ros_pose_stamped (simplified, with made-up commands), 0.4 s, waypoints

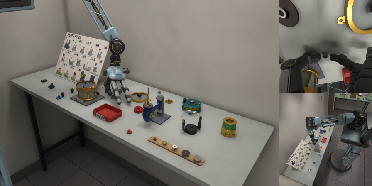R 621 43 12, -19 0 -98, -27 -96 6, 25, tips 0 -25 157, 30 125 157, 0 23 160, -30 125 157. Base. Camera -221 -830 619, 70 56 -44, 63 -78 0
pose: {position: {x: 0.6206, y: 0.0427, z: 0.0118}, orientation: {x: 0.985, y: -0.140, z: -0.096, w: 0.016}}
gripper: {position: 0.0250}
thumb: {thumb_x: 0.0000, thumb_y: -0.0255, thumb_z: 0.1575}
index: {index_x: 0.0303, index_y: 0.1246, index_z: 0.1568}
middle: {middle_x: 0.0000, middle_y: 0.0228, middle_z: 0.1596}
ring: {ring_x: -0.0303, ring_y: 0.1247, ring_z: 0.1570}
base: {forward: 0.0000, left: 0.0000, turn_left: 0.000}

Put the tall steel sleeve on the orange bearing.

pose: {position: {x: 0.6207, y: 0.0422, z: 0.0046}, orientation: {x: 0.986, y: -0.139, z: -0.092, w: 0.015}}
gripper: {position: 0.0249}
thumb: {thumb_x: 0.0000, thumb_y: -0.0245, thumb_z: 0.1570}
index: {index_x: 0.0303, index_y: 0.1244, index_z: 0.1567}
middle: {middle_x: 0.0000, middle_y: 0.0226, middle_z: 0.1597}
ring: {ring_x: -0.0303, ring_y: 0.1245, ring_z: 0.1568}
base: {forward: -0.0004, left: 0.0000, turn_left: 0.001}
